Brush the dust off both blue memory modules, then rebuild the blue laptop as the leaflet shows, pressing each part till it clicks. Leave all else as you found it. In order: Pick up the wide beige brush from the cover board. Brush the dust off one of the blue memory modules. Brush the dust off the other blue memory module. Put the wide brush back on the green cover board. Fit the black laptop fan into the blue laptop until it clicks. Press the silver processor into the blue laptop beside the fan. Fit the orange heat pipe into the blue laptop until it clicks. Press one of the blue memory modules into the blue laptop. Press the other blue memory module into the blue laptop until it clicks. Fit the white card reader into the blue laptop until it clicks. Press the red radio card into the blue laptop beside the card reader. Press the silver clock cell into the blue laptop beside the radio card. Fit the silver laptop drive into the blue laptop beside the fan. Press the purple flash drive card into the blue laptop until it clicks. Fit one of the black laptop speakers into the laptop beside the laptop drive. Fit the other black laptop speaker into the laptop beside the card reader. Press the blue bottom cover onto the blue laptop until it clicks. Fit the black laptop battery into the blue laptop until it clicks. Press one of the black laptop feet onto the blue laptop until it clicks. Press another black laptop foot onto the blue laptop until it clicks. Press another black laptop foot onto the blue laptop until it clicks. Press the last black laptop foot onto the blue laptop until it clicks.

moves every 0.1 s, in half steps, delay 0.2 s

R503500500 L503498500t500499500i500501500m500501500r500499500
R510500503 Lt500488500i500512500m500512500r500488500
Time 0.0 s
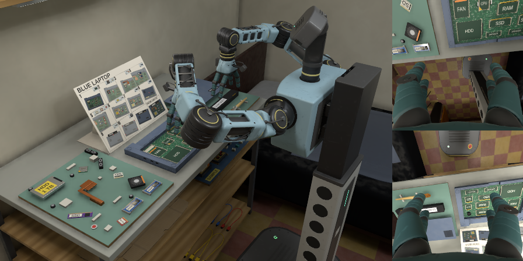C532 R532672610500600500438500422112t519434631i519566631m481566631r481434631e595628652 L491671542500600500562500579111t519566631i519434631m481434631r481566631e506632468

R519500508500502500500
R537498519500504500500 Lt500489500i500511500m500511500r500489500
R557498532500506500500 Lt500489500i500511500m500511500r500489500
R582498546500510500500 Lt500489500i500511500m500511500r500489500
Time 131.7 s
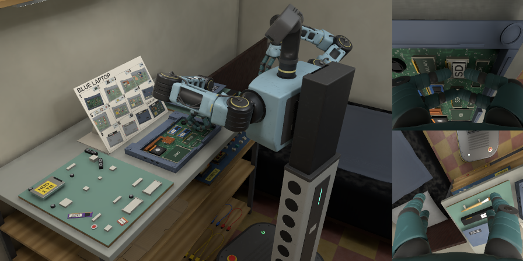C532 R590672655500600500416500446112t519434631i519566631m481566631r481434631e660646659 L503724609490598482586499448017t519517607i519483607m481493605r481508605e475643555

L440454405500520500500t500501501i500499501m500491502r500509502
L419472376500532500500t500500501i500500501m500491503r500509503e460478365
L407486360498542501500t500500501m500492503r500508503
L400494352498554501500i500500501m500495502
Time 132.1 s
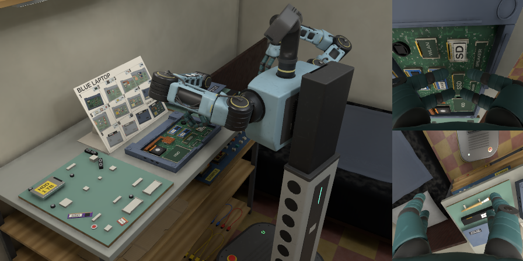C532 R590672655500600500416500446112t519434631i519566631m481566631r481434631e660646659 L497716601488598483582500443025t519521608i519480608m481486606r481514606e470639541

L401498346498562501500
L403500345498566501500i500500501
L406500343498568501500r500501501
L410502342498568501500
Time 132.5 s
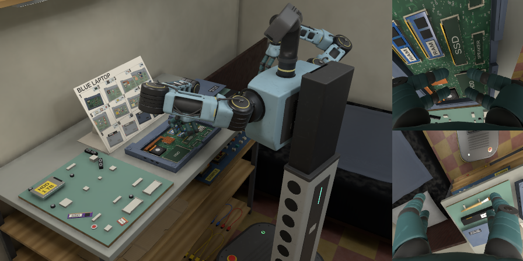C532 R589672655500600500416500446112t519434631i519566631m481566631r481434631e660645659 L482715579484598487564500423025t519521609i519479609m481480608r481520608e467641512

L412502338498570501500
L416502336497570502500
L419502333497570502500
L424500330497568502500
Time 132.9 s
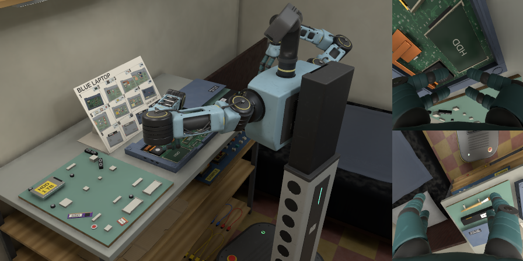C532 R589672655500600500416500446112t519434631i519566631m481566631r481434631e660645659 L466715553481598496528501404025t519521609i519479609m481480609r481521609e480652480

L427502327497568502500
L432500324497568502500e657548419
L435502321498570504500e639536445
L439500320498570504500e615524463
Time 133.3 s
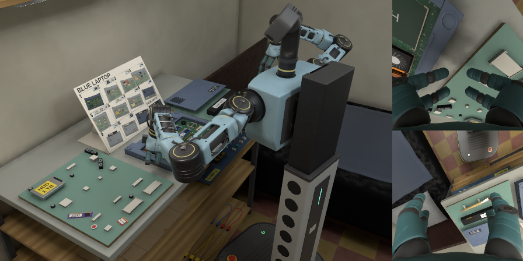C532 R589672654500600500416500446112t519434631i519566631m481566631r481434631e660645659 L454715529480598503493502400025t519521609i519479609m481480609r481521609e504662461

L444502319497570502500e592516476
L447500327497568502500e562508486
L452500338497564502500e541502491
L457502354500556503500e519498496
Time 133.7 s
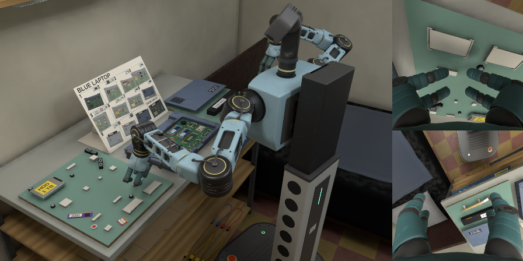C532 R589672654500600500416500446112t519434631i519566631m481566631r481434631e660645659 L446716506482598509462501408025t519521609i519479609m481480609r481521609e519666456

L463504372500548503500e506498498
L469510393498536501500
L475514414497526502500
L483518440
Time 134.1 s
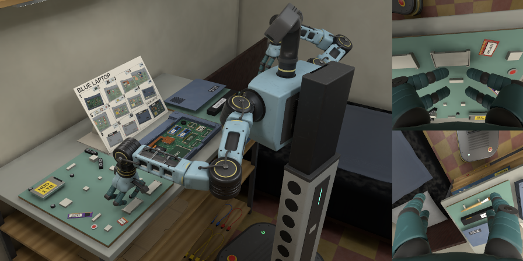C532 R589672654500600500416500446112t519434631i519566631m481566631r481434631e660645659 L440716485484598515437502423025t519521609i519479609m481480609r481521609e521666456

L489520463498508501500
L497516482
hold
hold
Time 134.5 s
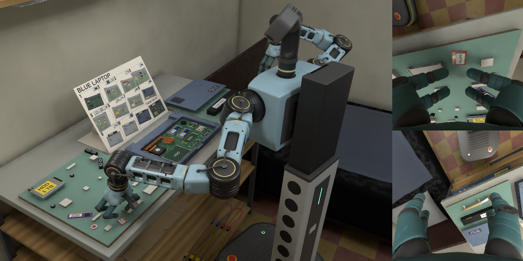C532 R589672654500600500416500446112t519434631i519566631m481566631r481434631e660645659 L437719476485598515430501429025t519521609i519479609m481480609r481521609e520666456

hold
hold
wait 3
L501498502
hold
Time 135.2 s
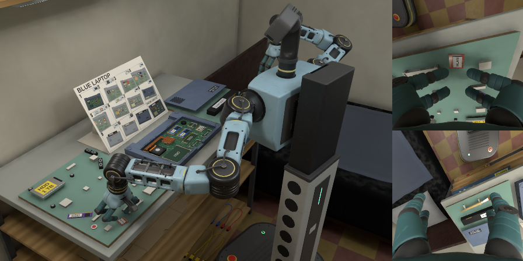C532 R589672654500600500416500446112t519434631i519566631m481566631r481434631e660645659 L437720475485598515430501429025t519521609i519479609m481480609r481521609e520666456

hold
L504506502
L507512502498500501500
L508522501
L507526500
L504526499
L502520499
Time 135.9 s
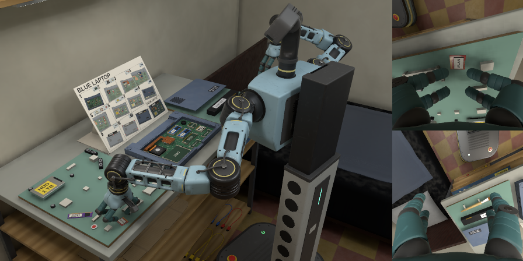C532 R589672654500600500416500446112t519434631i519566631m481566631r481434631e660645659 L437722476485598515430500429025t519521609i519479609m481480609r481521609e521666456

L502512499
hold
hold
hold
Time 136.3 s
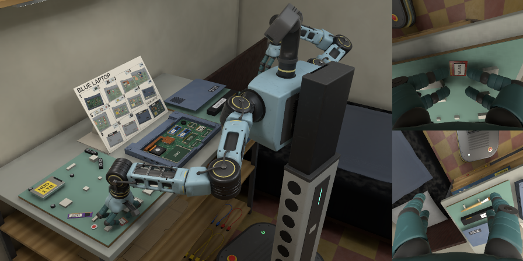C532 R589672654500600500416500446112t519434631i519566631m481566631r481434631e660645659 L438725476485598514430500429025t519521609i519479609m481480609r481521609e521666456

Lt500495501i500505500m500504501r500495500
hold
Lt500495500i500505500m500505500r500495500
Lt500495500i500505500m500505500r500495500
Lt500500499i500499500m500505500r500495500
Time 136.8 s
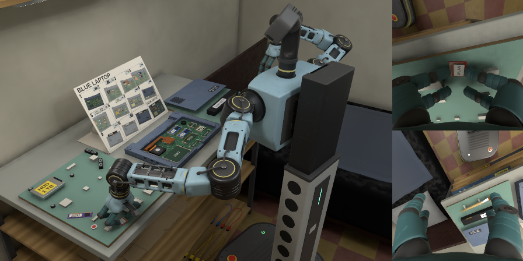C532 R589672654500600500416500446112t519434631i519566631m481566631r481434631e660645659 L438725475485598514430500429016t519516609i519483609m481484609r481516609e521666456

Lt500498498i500503498m500503498r500497498
Lt500496497i500507496m500504496r500496496
Lt500494497i500509495m500506495r500494495
Lr500495496
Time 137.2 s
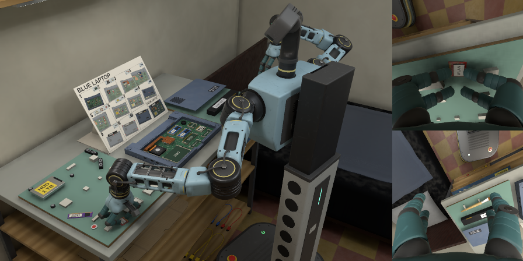C532 R589672654500600500416500446112t519434631i519566631m481566631r481434631e660645659 L438725475485598514430500429016t519516609i519484609m481488607r481511607e521666456

Li500508496m500502499r500497499
Li500509495m500501500r500499500
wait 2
L500490500
L502478503500498500500e503502500
L507460520500494500500t500495497i500508496m500499501r500501501e507502500
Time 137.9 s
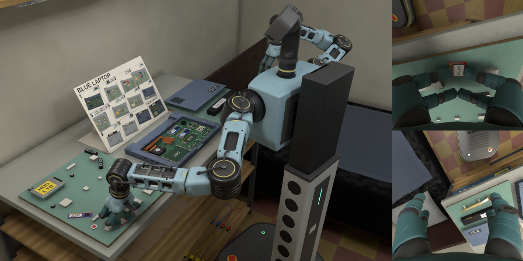C532 R589672654500600500416500446112t519434631i519566631m481566631r481434631e660645659 L438725475485598514430500429015t519516609i519484609m481492605r481508605e521666456

L517448542500490500500t500497498i500506497m500497502r500503502
L533452580500482500500i500505497m500496502r500504502
L547462612500472500500
L558478639500460500500t500496498i500506496m500499500r500501500e504498499
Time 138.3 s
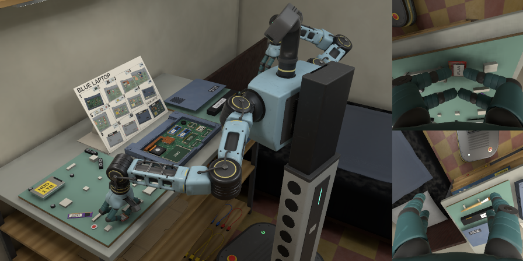C532 R589672654500600500416500446112t519434631i519566631m481566631r481434631e660645659 L439720479484598514432500426015t519516609i519484609m481491606r481509606e523666456

L564488657500450500500i500507496m500501499r500499499e493504500
L568496666503442500500t500495497i500508495m500502498r500498498e470506507
L569498671503438500500i500509495m500503499r500497499e442500513
L570500672503436500500t500494497i500509494m500503499r500497499e413490521
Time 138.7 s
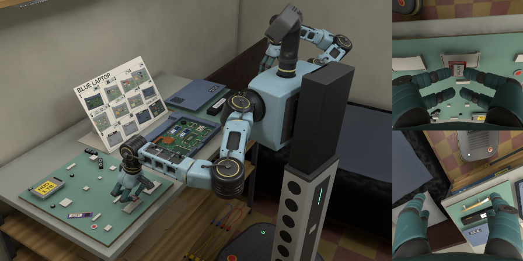C532 R589672654500600500416500446112t519434631i519566631m481566631r481434631e660645659 L447716499482598509449499414015t519516609i519484609m481489606r481511606e522666456

L570500672503434500500m500502499r500498499e384480533
L571500670503432500500e357468553
L569500671504432499500t500494496e333450584
L569500671503432500500
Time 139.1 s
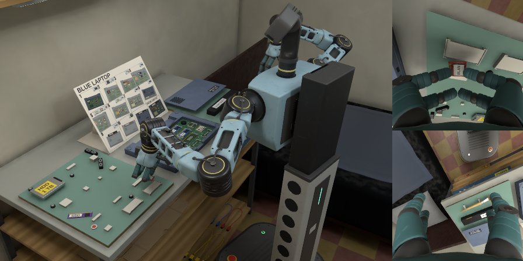C532 R589672654500600500416500446112t519434631i519566631m481566631r481434631e660645659 L457716524479598503480498402015t519515609i519484609m481492605r481508605e507663460

L571500670503434500500
L571500670502432499500
L571500670502432499500e367406711
L571502670502432499500e401418730
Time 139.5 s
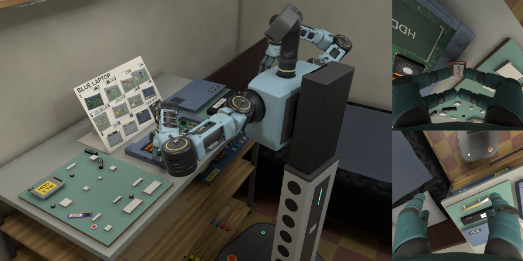C532 R589672654500600500416500446112t519434631i519566631m481566631r481434631e660645659 L466716550479598496515499401015t519515609i519484609m481492605r481508605e480652480

L571502670503432500500e437436731
L574502670503432500500e468458725
L574500670504434499500e494476710
L570500662504436499500
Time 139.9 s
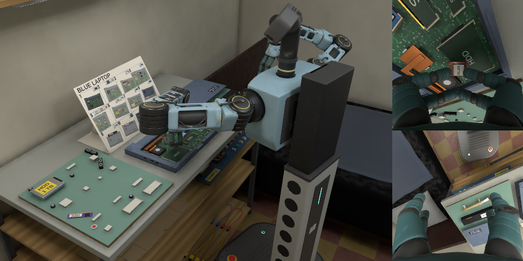C532 R589672655500600500416500446112t519434631i519566631m481566631r481434631e660645659 L476716575481597488548499412015t519515609i519484609m481492605r481508605e467641514

L566500653504438499500
L558502637503446500500
L551506620503454500500
L542510599503466500500
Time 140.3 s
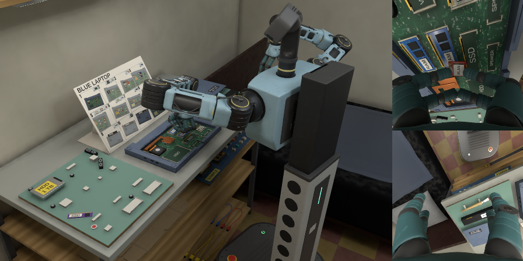C532 R590672655500600500416500446112t519434631i519566631m481566631r481434631e660645659 L487716601486597483577500436015t519515609i519484609m481492605r481508605e470641542

L534514577504476499500
L524518552e527514555
L514520532e517508532
L506516515
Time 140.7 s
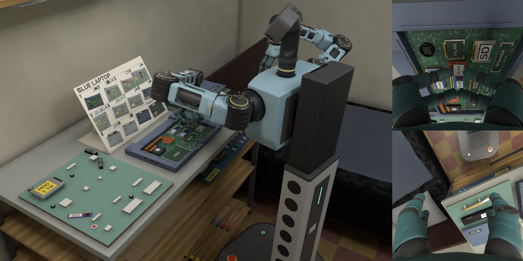C532 R590672655500600500416500446112t519434631i519566631m481566631r481434631e660645659 L492718614488598481585500448015t519515609i519484609m481492605r481508605e475643555

Lt500496498i500507496m500498502r500502502
Lt500497499i500505497m500496503r500504503
L502500499500500500500
L500500497
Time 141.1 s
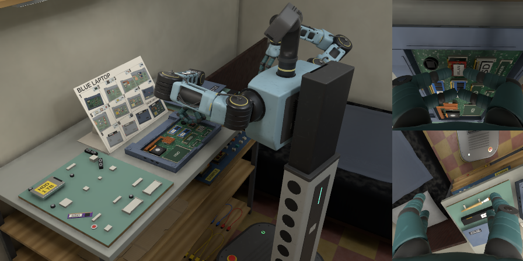C532 R590672655500600500416500446112t519434631i519566631m481566631r481434631e660645659 L494720617489598482586500449015t519516609i519484609m481491606r481509606e476644557

Lt500497498m500499500r500501500
hold
hold
hold
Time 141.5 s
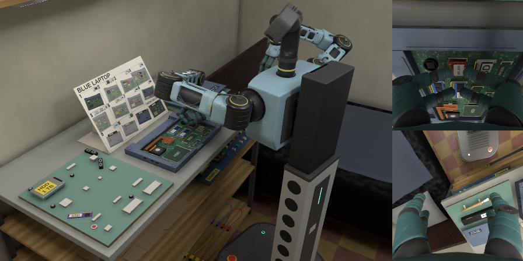C532 R590672655500600500416500446112t519434631i519566631m481566631r481434631e660645659 L494720617489598482586500449015t519516610i519484609m481489607r481511607e476644557

hold
L499498496
hold
hold
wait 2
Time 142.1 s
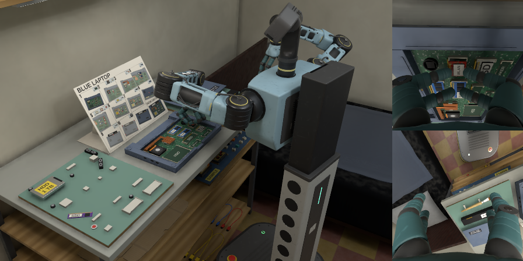C532 R590672655500600500416500446112t519434631i519566631m481566631r481434631e660645659 L494720617489598482586500449015t519516610i519484609m481489607r481511607e476644557

L499502496
L498506494
L498512494
L499514496
L499516496
L500516497
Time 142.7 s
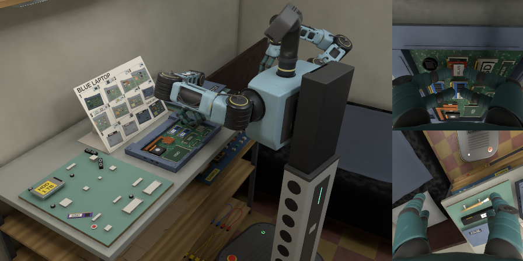C532 R590672655500600500416500446112t519434631i519566631m481566631r481434631e660645659 L493722616489598482586500449015t519516610i519484609m481489607r481511607e476645557

L500516497500502500500
L500516497
L500518497i500506496m500501499r500499499
L500518497t500496499i500507497m500502499r500498499
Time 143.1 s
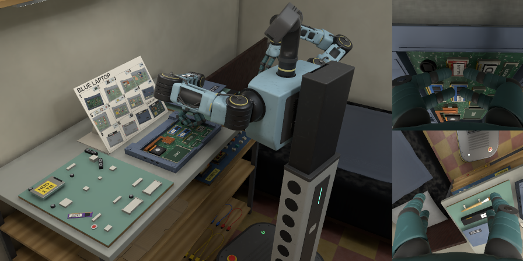C532 R590672655500600500416500446112t519434631i519566631m481566631r481434631e660645659 L493723616489598482586500449016t519515609i519483609m481489607r481511607e476645557

Lt500496499i500508497
Lt500495498i500509497m500503499r500497499
L499514498i500510496m500503498r500497498
hold
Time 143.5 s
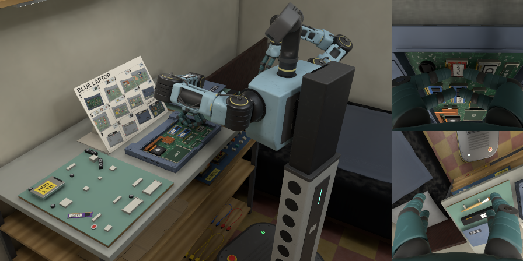C532 R590672654500600500416500446112t519434631i519566631m481566631r481434631e660645659 L494724616489598483586500448016t519515608i519483608m481491606r481509606e476646557

hold
L499502498t500497499i500505498m500500501
L499490496t500499500i500501500m500499501r500501501
L494470485t500502500i500498500m500497501r500503501
L485452466t500504500i500496500m500495500r500505501
L468446431t500504500
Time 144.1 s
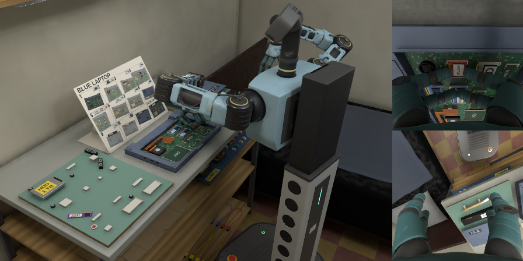C532 R590672655500600500416500446112t519434631i519566631m481566631r481434631e660645659 L493723616489598482586500448016t519516608i519483608m481492605r481508605e476646557

L453458398t500502501i500499501m500492502r500508502e461466399
L437474370t500501501i500500501m500493503r500508503
L428486352m500494503
L425494341m500496502r500504502
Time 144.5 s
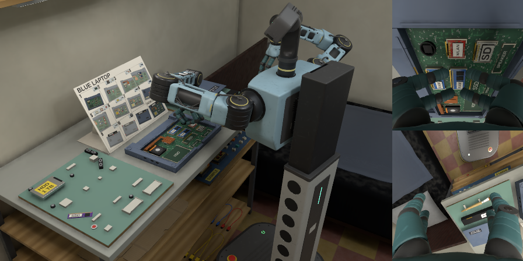C532 R590672655500600500416500446112t519434631i519566631m481566631r481434631e660645659 L489716606489598482586501448023t519519608i519480608m481486606r481514606e470641544

L425498338
L424500337
L424500337e519522323
L424500337
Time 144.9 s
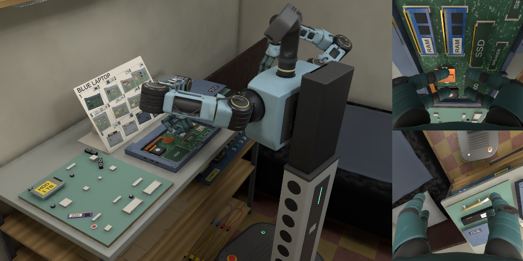C532 R589672655500600500416500446112t519434631i519566631m481566631r481434631e660645659 L477715584489598483586501448023t519520609i519480609m481481609r481519609e467641518

L424500337
L424502337
L424502337
L424502337
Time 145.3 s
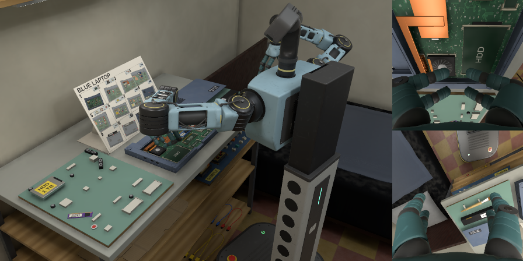C532 R589672655500600500416500446112t519434631i519566631m481566631r481434631e660645659 L465715560489598483586500448023t519520609i519480609m481481609r481519609e473647491

L426500336
L424500334e599558405
L424500334e593554424
L423500335
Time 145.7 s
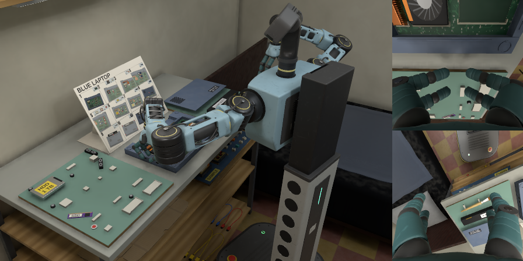C532 R589672654500600500416500446112t519434631i519566631m481566631r481434631e660645659 L453715536490598483585500448023t519520609i519480609m481481609r481519609e487656472

L423502335
L423502335
L424500334e546514475
L424500334e532510483
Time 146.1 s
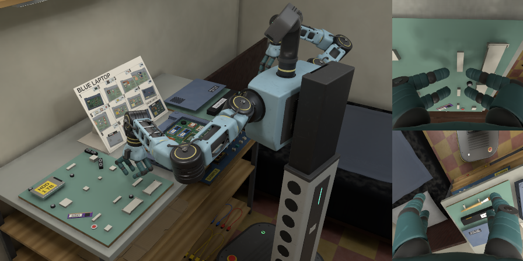C532 R589672654500600500416500446112t519434631i519566631m481566631r481434631e660645659 L440716509490598483586500448023t519520609i519480609m481481609r481519609e499662464

L426498336e517510492
L429500343498500501500
L433500355
L442502371
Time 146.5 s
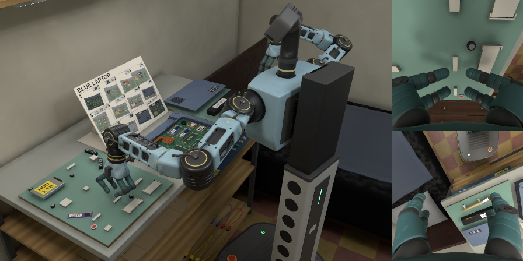C532 R589672654500600500416500446112t519434631i519566631m481566631r481434631e660645659 L430716488490598483586500448023t519520609i519480609m481481609r481519609e503663462

L449504386
L457508407
L466512425
L477518450
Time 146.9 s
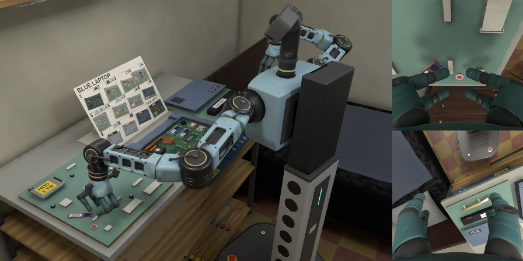C532 R589672654500600500416500446112t519434631i519566631m481566631r481434631e660645659 L421716469490598483586500448023t519520609i519480609m481481609r481519609e500662463

L486518468e490506507
L495514484e495506504
hold
hold
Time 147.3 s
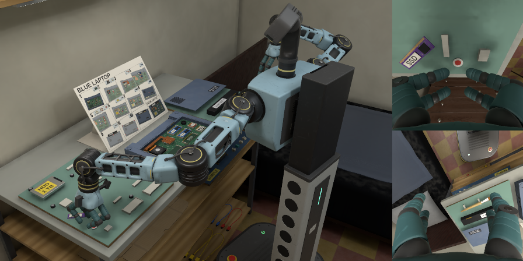C532 R589672654500600500416500446112t519434631i519566631m481566631r481434631e660645659 L417719461490598483586500448023t519520609i519480609m481481609r481519609e498661464

hold
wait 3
L504498502
hold
hold
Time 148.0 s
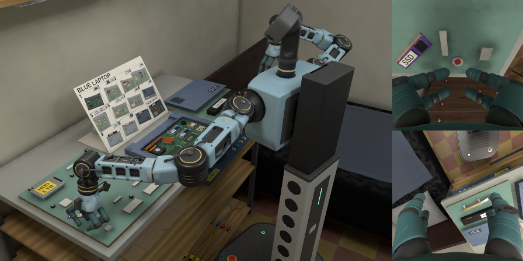C532 R589672654500600500416500446112t519434631i519566631m481566631r481434631e660645659 L417720461490598482586500448023t519520609i519480609m481481609r481519609e499662464

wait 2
L504506502t500499499i500501499m500502499r500498499
L505512504t500497499i500504498m500504498r500496498
L505522504t500499500i500501500m500502500r500498500
L504526502t500497499i500504498m500504498r500496498
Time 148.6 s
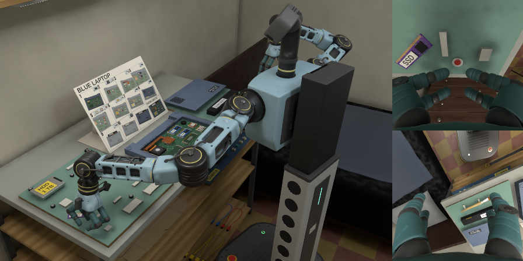C532 R589672654500600500416500446112t519434631i519566631m481566631r481434631e660645659 L417720461489598482586500448022t519519608i519481608m481481608r481519609e499662464

L503526500t500500501i500500501m500501500r500499500
L503520500m500499501r500501501
Li500499502
hold
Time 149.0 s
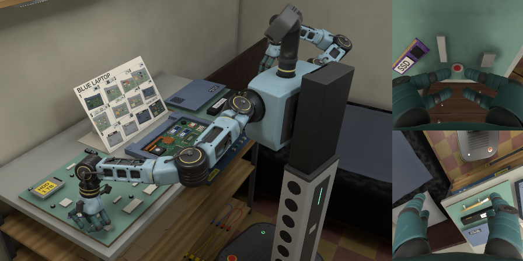C532 R589672654500600500416500446112t519434631i519566631m481566631r481434631e660645659 L417724461490598482586500448017t519517608i519483608m481484607r481516607e499662464

hold
hold
Lt500495500i500505500m500505500r500495500
hold
Lt500495500i500505500
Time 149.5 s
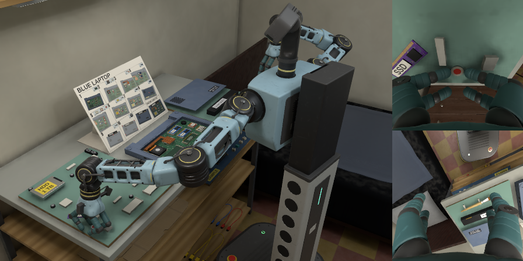C532 R589672654500600500416500446112t519434631i519566631m481566631r481434631e660645659 L417725461489598482586500448017t519517609i519483609m481483609r481517609e499662464

Lt500495500i500505500m500505500r500495500
Lt500501500i500499500m500505500r500495500
Lt500501500i500499500
Lm500505500r500495500
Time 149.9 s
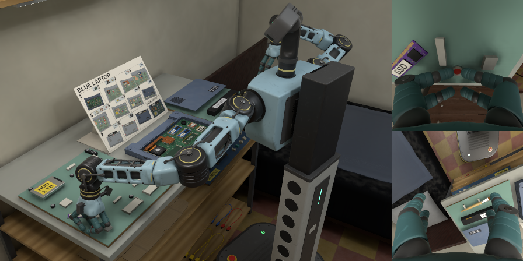C532 R589672654500600500416500446112t519434631i519566631m481566631r481434631e660645659 L417725461489598482586500448009t519512609i519487609m481490609r481510609e499662464

Lm500505500r500495500
Li500501500m500501500r500499500
Lt500497498i500504498m500502498r500498498
Lt500495497i500507496m500505495r500495495
Lt500494496i500508495m500507494r500493494
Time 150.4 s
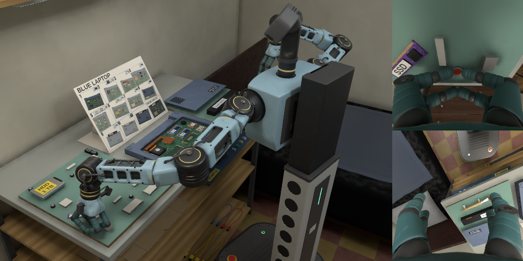C532 R589672654500600500416500446112t519434631i519566631m481566631r481434631e660645659 L417725461490598482586500448009t519513609i519487609m481493609r481507609e499662464

hold
Lm500505496
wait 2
L502488499
L502476503
L509460518
L517450540
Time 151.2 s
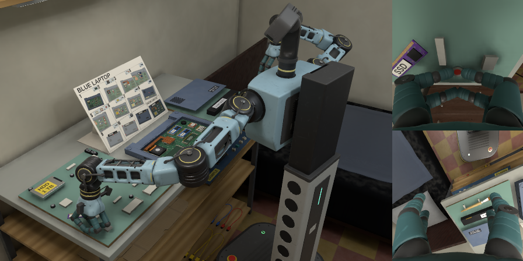C532 R589672654500600500416500446112t519434631i519566631m481566631r481434631e660645659 L417724461489598482586500448009t519512609i519487609m481494607r481506607e499662464

L531452574
L545462606e518508491
L556476633e514510495
L564486650e504508499
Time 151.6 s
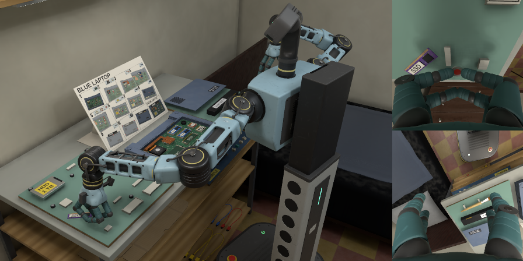C532 R589672654500600500416500446112t519434631i519566631m481566631r481434631e660645659 L421717470489598482586500448009t519512608i519487609m481494607r481506607e501662462

L568494659e489498506
L569498664e478494511
L572500664502498499500e464490519
L571500667e452486529
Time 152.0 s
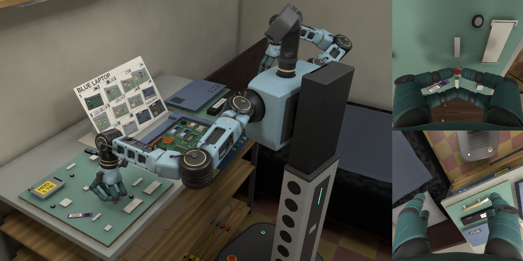C532 R589672654500600500416500446112t519434631i519566631m481566631r481434631e660645659 L430716493489598481586500448009t519512608i519487609m481494607r481506607e501662463

L573500666
L573500666
L572500664
L572500664
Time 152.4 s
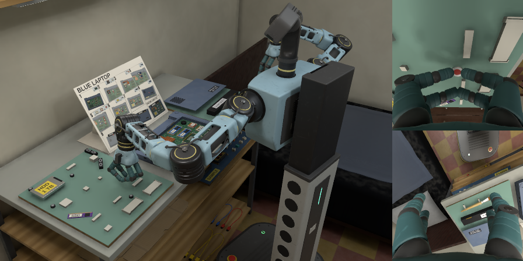C532 R589672654500600500416500446112t519434631i519566631m481566631r481434631e660645659 L440716518489598481586500449009t519512608i519487609m481494607r481506607e493659468

L573500666t500495497i500509493r500495496
L573500666
L573500666
L573502666e426444647
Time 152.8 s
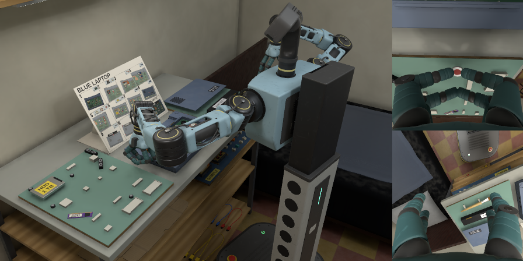C532 R589672655500600500416500446112t519434631i519566631m481566631r481434631e660645659 L451716545489598481586500449009t519512609i519487609m481494607r481506607e479651481

L572500664
L572500664
L570500665
L571500667
